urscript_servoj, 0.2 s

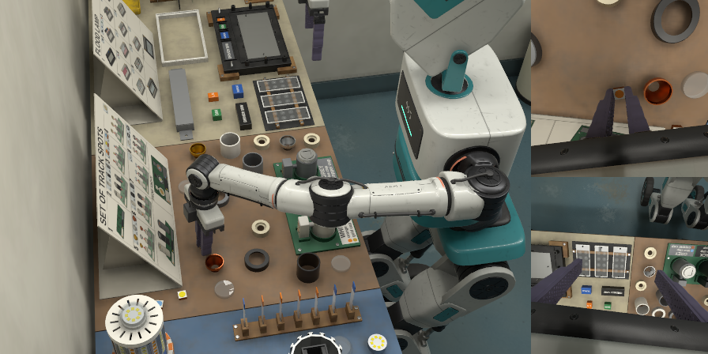R joints 147 78 -111 117 -63 115 -137, 310 -370 268, 0 0 -100, 0 100 0, 128. L joints 92 4 -110 42 -76 76 -122, 628 91 16, 7 2 -100, -36 93 0, 18. Torso joints 279. Base. Camera 571 1162 1422, -6 -67 -74, -100 9 0
servoj([2.5642, 1.3531, -1.9390, 2.0378, -1.0925, 2.0094, -2.3882]) # right
rq_move(0) # right
servoj([1.6103, 0.0672, -1.9243, 0.7293, -1.3351, 1.3286, -2.1376]) # left
rq_move(218) # left
set_torso([0.279])
set_base([0.000, 0.000, 0.0000])

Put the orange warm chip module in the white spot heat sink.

servoj([1.6205, 0.0760, -1.9237, 0.7514, -1.3354, 1.3313, -2.1262]) # left
rq_move(230) # left
